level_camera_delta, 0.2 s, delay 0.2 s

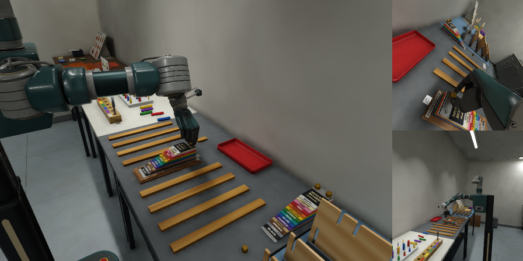R -18 500 827, 0 100 -1, 52 -1 -86, 5, tips 15 32 125, 16 58 126, 6 44 68, -10 40 60, -21 40 54. Base. Camera 598, 0 47 88, 100 0 0

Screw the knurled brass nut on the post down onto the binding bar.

R501501500500500500502t500497500i500503500m500500500r500501501l500501501 B500500500
